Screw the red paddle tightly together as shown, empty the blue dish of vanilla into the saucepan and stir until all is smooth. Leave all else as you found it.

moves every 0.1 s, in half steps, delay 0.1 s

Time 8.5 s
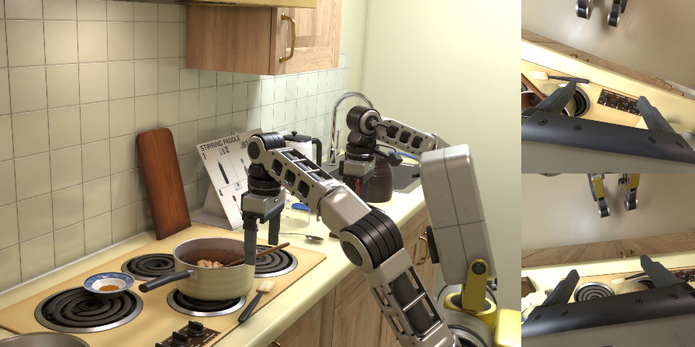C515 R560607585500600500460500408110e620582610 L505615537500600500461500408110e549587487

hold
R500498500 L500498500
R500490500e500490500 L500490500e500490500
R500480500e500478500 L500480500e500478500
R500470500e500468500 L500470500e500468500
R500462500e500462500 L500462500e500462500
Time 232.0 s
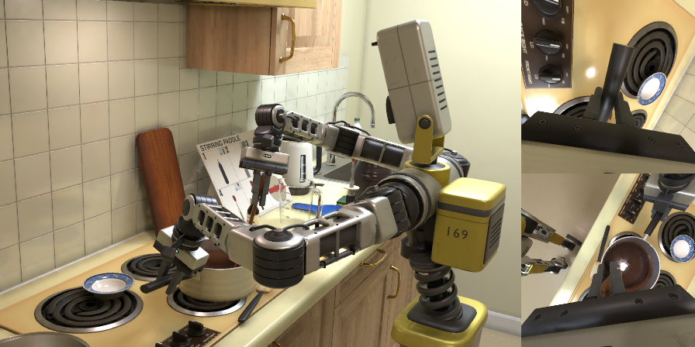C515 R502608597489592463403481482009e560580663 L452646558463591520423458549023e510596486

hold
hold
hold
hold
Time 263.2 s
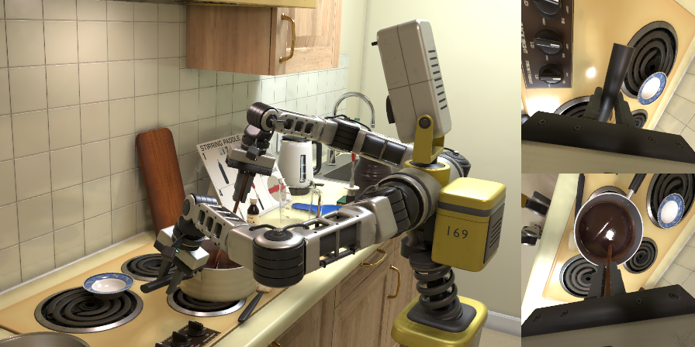C515 R488610609475597497405475481009e557574652 L452646558463591520423459549023e510596486

R486500447492498505500
R506500446491498501500
R526498454491498495500
R543496467493498491500
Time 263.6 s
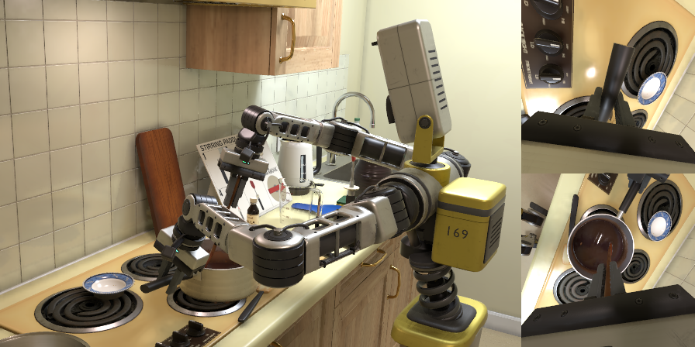C515 R486610598473596491406472482009e555575648 L452646558463591520423459549023e510596486

R553494486497498490500
R556496505499500491500
R550496521504500491500
R541498538508502490500
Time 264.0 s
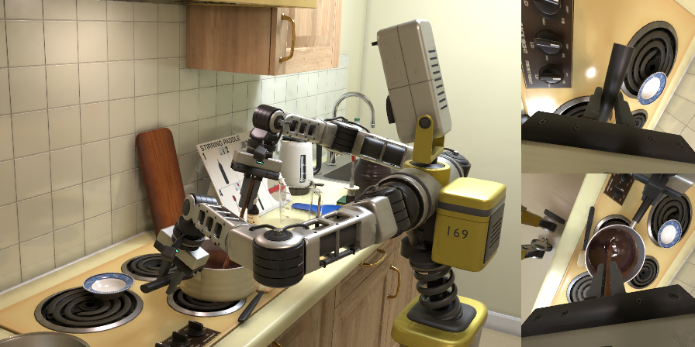C515 R497609596478597488405476481009e557575655 L452646558463591520423459549023e510596486

R525500551512502492500
R510502557514502491500
R489504556514504492500
R471506547512504496500
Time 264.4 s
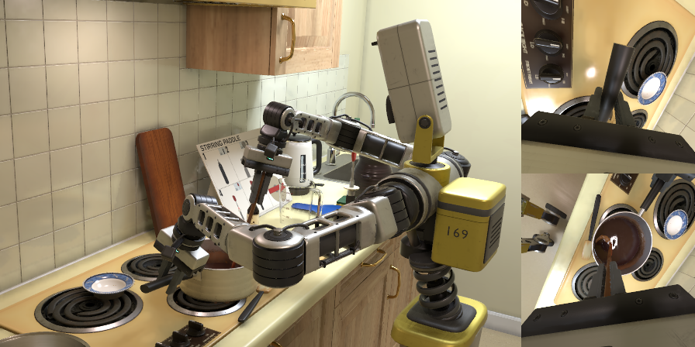C515 R500609606478597493404478481009e560574661 L452646558463591520423459549023e510596486

R455508532510502502500
R444508512506502507500
R442504488501500509500
R449504471496500509500
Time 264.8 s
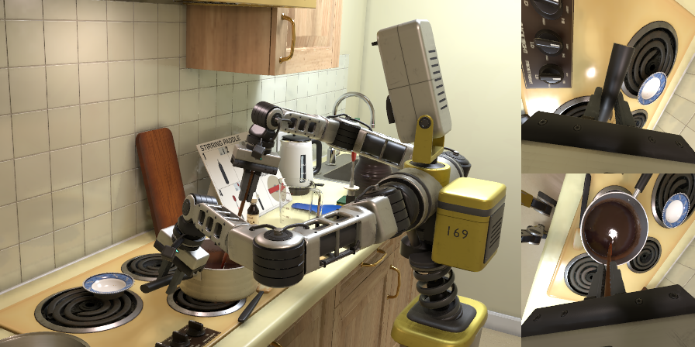C515 R491610611476597498405477482009e558574655 L452646558463591520423459549023e510596486

R465504456493498508500
R482502448492498505500
R503498448491498501500
R523496453491498496500
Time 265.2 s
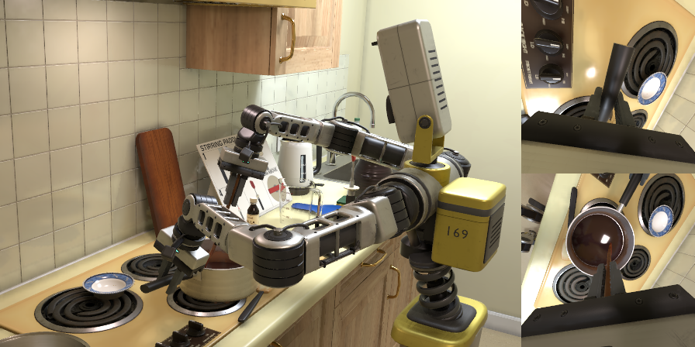C515 R485610602473596493406472482009e555575648 L452646558463591520423459549023e510596486

R540496464492498493500
R551496479495498492500
R553496501499498491500
R547496516504500491500
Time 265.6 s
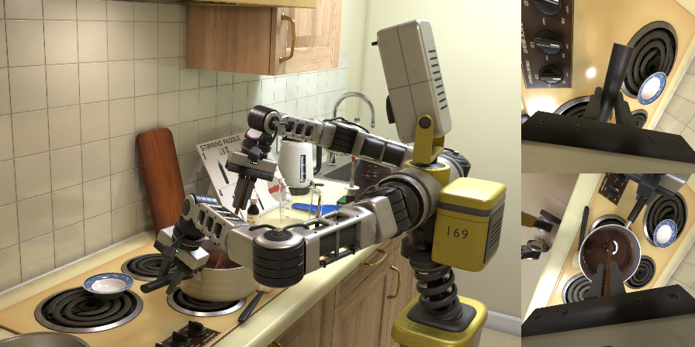C515 R494610595477597488405475481009e556575652 L452646558463591520423459549023e510596486

R528498515
hold
R503502503
hold
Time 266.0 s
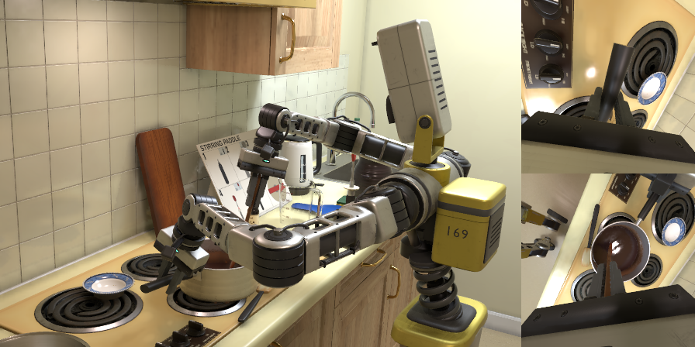C515 R499609598479597489404477481009e558575655 L452646558463591520423459549023e510596486

hold
hold
hold
hold
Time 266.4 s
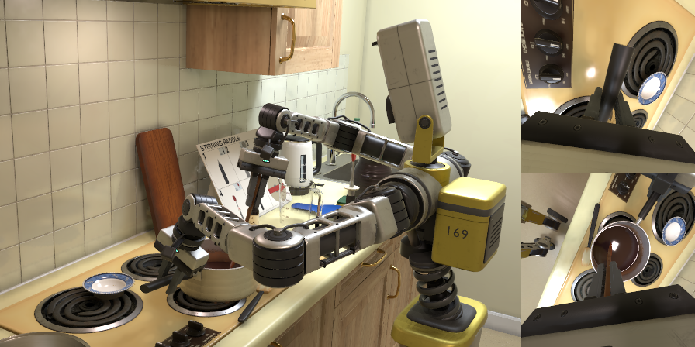C515 R499609598479597489404477481009e558575655 L452646558463591520423459549023e510596486

hold
hold
hold
hold
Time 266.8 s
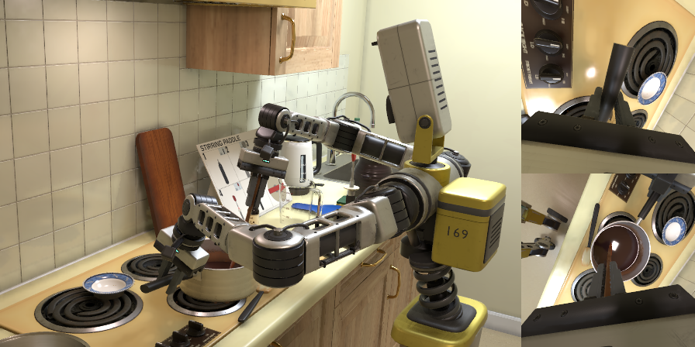C515 R499609598479597489404477481009e558575655 L452646558463591520423459549023e510596486

hold
hold
hold
hold
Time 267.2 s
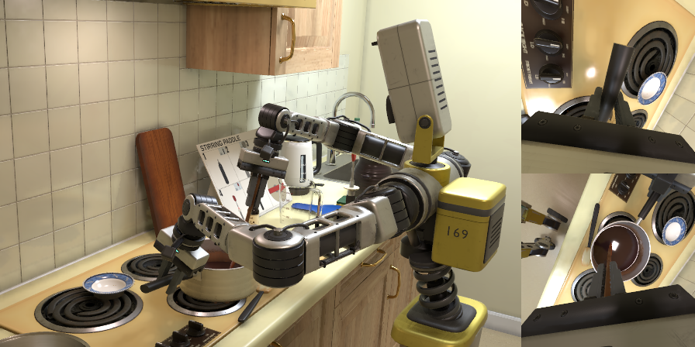C515 R499609598479597489404477481009e558575655 L452646558463591520423459549023e510596486

hold
hold
hold
hold
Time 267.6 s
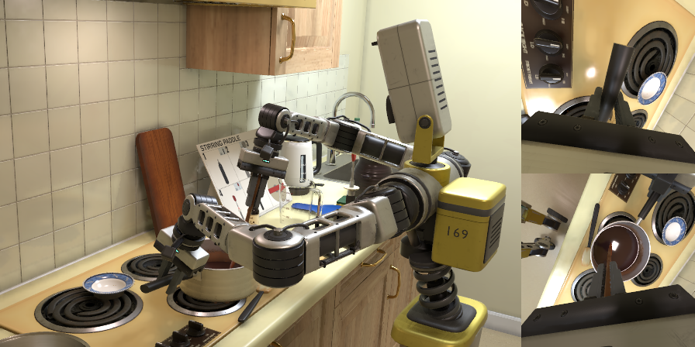C515 R499609598479597489404477481009e558575655 L452646558463591520423459549023e510596486

hold
hold
hold
hold
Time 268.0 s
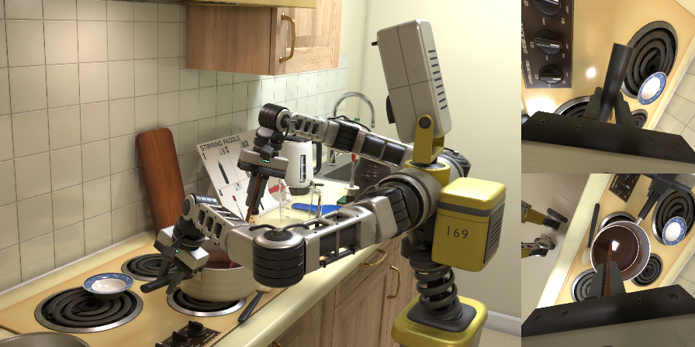C515 R499609598479597489404477481009e558575655 L452646558463591520423459549023e510596486

hold
hold
hold
hold
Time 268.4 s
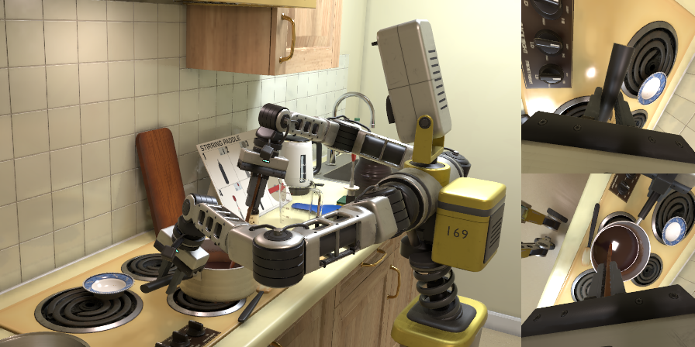C515 R499609598479597489404477481009e558575655 L452646558463591520423459549023e510596486

R522500519505500491500
R538498541509502488500
R525500557512502492500
R499506562514504491500
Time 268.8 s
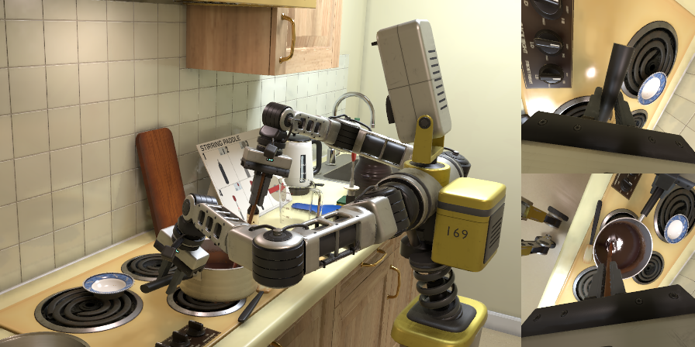C515 R502608602478597491405477481009e560574661 L452646558463591520423459549023e510596486

R473510554516504493500
R451510539512504502500
R434510519509502510500
R427512499503500514500
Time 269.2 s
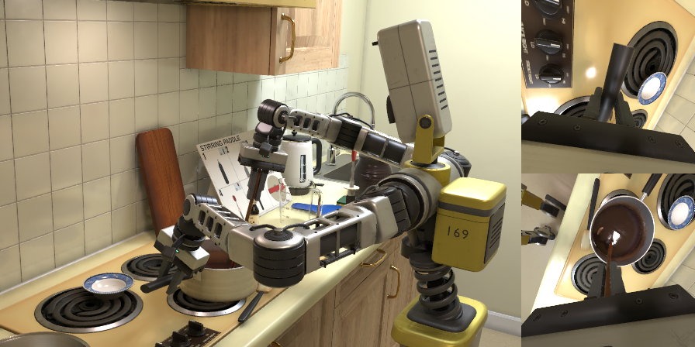C515 R496609612480598498404480482009e559573658 L452646558463591519423459549023e510596486

R433510474497500514500
R448504456494498510500
R470502445491498507500
R491500441490498503500
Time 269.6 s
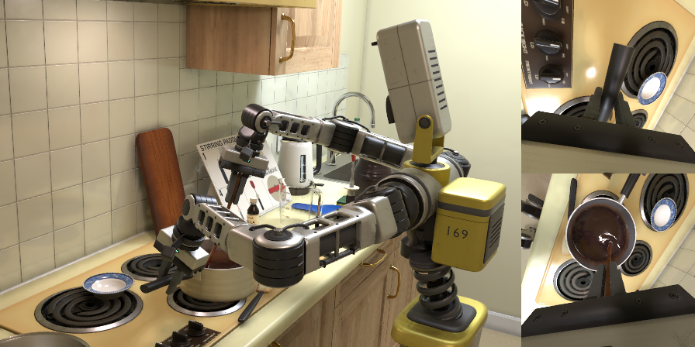C515 R484611606472596496406472481009e556575649 L452646558463591520423459549023e510596486

R515498444490496498500
R538496453491496495500
R556494472495498492500
R566494491498500489500
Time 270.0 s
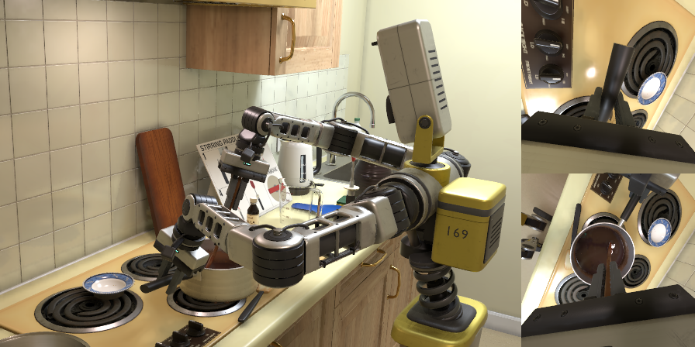C515 R489610595475596489406473481009e555575648 L452646558463591520423459549023e510596486

R564494512501500487500
R557496529504500489500
R544498547508502490500e513502537
R526500560512502492500
